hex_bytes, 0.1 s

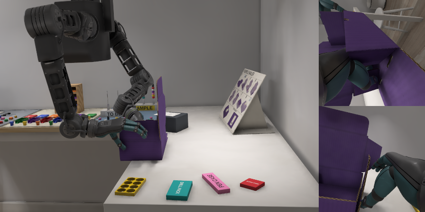R -108 333 1254, 65 70 30, 76 -58 -28, 90, tips 14 -6 124, 21 99 126, 4 99 125, -12 99 121. L -38 401 1489, 78 63 0, 4 -5 100, 0, tips 16 -35 122, 21 -48 125, 5 -45 123, -11 -43 119. Base. Camera 422, -1 17 99, 100 5 0

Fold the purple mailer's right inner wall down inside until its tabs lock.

81980380B8348257674D07E887480A8007BA8008007B38008007B3800800800800800800800FFF800800800800800800800800800800800800800800800
